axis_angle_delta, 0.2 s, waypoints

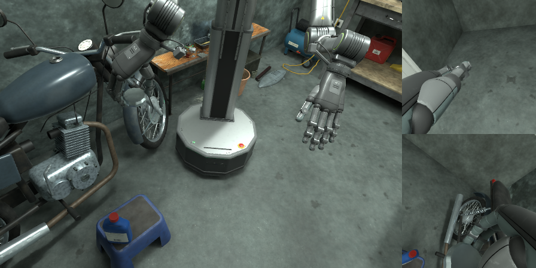R 749 -365 1046, -16 -2 -99, 54 -84 -7, 61, tips 18 16 148, 28 95 149, 7 95 149, -12 51 67, -26 49 61. L 735 162 999, -15 -23 -96, -98 14 12, 35, tips 66 -124 88, 32 -171 115, 6 -182 122, -21 -172 116, -47 -147 101. Camera 1373 -192 1527, -71 4 -70, -3 100 9

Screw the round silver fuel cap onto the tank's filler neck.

right position: 1.6 -6.4 2.8; rotation: 0.40 0.92 0.03 7.2; gripper: 4.7; thumb: 0.2 3.4 -0.7; index: -0.2 -1.7 -0.2; middle: 0.0 -1.7 -0.4; ring: 0.0 0.0 0.0; little: 0.0 -0.1 0.1
left position: 0.0 0.0 0.1; gripper: 3.5; thumb: 0.0 0.0 0.0; index: 0.0 0.0 0.0; middle: 0.0 0.1 0.1; ring: 0.0 0.0 0.0; little: 0.0 0.0 0.0
